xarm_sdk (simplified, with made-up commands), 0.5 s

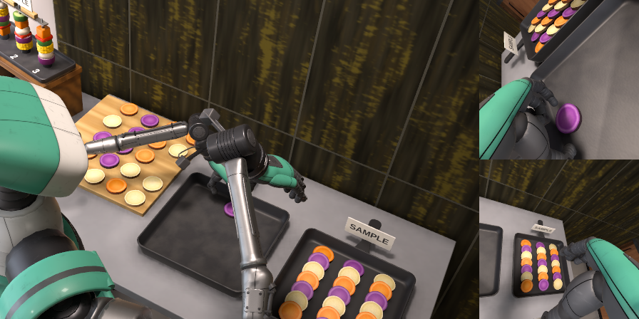R 436 -156 395, 0 0 -100, 100 0 0, 96, tips 15 -12 123, 21 106 124, 4 106 125, -13 107 122, -28 104 102. L 569 138 50, 7 5 -100, -49 87 1, 41, tips 15 -8 117, 15 -85 119, 6 -44 73, -10 -40 63, -21 -39 57. Base. Camera -120 -788 1278, 44 58 -68, 85 -52 10
right.set_servo_cartesian([436.5, -156.1, 395.3, -179.9, -0.1, 90.0])
right.set_gripper_position(850)
right.move_thumb(14.9, -12.0, 123.1)
right.move_index(21.1, 105.6, 124.2)
right.move_middle(3.9, 106.3, 125.3)
right.move_ring(-12.6, 106.7, 121.6)
right.move_little(-28.1, 104.4, 102.2)
left.set_servo_cartesian([569.1, 138.2, 49.7, 179.4, 5.0, -150.9])
left.set_gripper_position(364)
left.move_thumb(15.2, -8.3, 117.4)
left.move_index(15.1, -85.2, 118.7)
left.move_middle(6.0, -43.7, 72.9)
left.move_ring(-9.5, -40.4, 62.6)
left.move_little(-21.3, -39.0, 56.5)
base.move(0.0, 0.0, 0.0)

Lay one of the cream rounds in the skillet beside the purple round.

right.set_servo_cartesian([435.9, -155.4, 396.0, -179.9, 0.0, 90.0])
left.set_servo_cartesian([485.6, 228.1, 66.0, 179.7, 2.1, -140.8])
left.set_gripper_position(368)
left.move_thumb(15.0, -7.7, 117.3)
left.move_index(15.0, -85.3, 118.7)
left.move_middle(6.0, -43.7, 73.6)
left.move_ring(-9.6, -40.6, 66.3)
left.move_little(-21.5, -38.9, 59.7)
